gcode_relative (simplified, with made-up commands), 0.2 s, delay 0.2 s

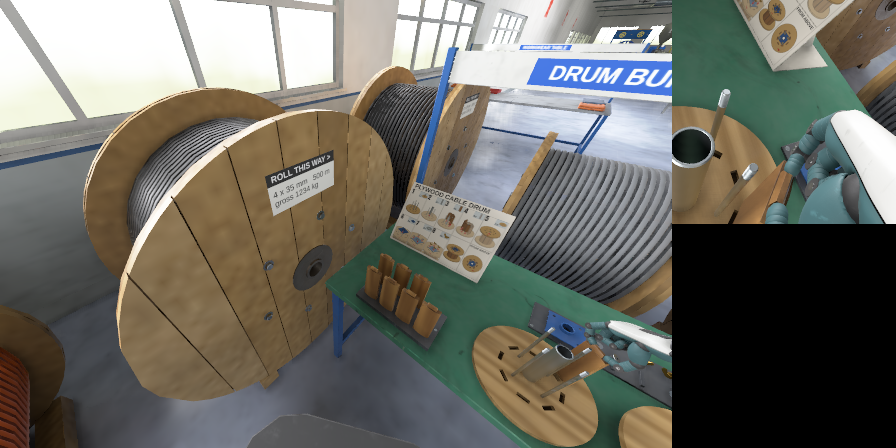R 439 -580 957, -7 18 -98, 98 20 -3, 15, tips 18 26 107, 17 66 108, 6 45 63, -10 42 56, -22 42 51. Base. Head 12 39. Camera 75 10 1564, 76 16 -63, 21 -98 0

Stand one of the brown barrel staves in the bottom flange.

G91 G1 X0.0 Y0.7 Z-2.0 A0.0 B0.0 C0.0 S0.0
